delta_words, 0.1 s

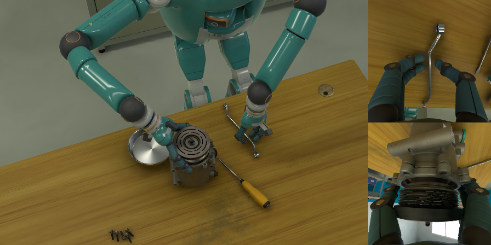R -47 1575 948, 68 72 -15, 14 8 99, 121, tips 0 -71 146, 12 68 149, -12 67 149. L 139 1712 1069, -9 99 -5, -85 -10 -52, 19, tips 0 19 145, 12 -17 146, -12 -17 146. Camera 1729, -4 83 55, 100 4 0

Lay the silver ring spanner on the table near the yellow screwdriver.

R right 1 tipaway 0 close 3t500501501i500500500m500496501 L down 1 open 5t500500501i500495501m500494501
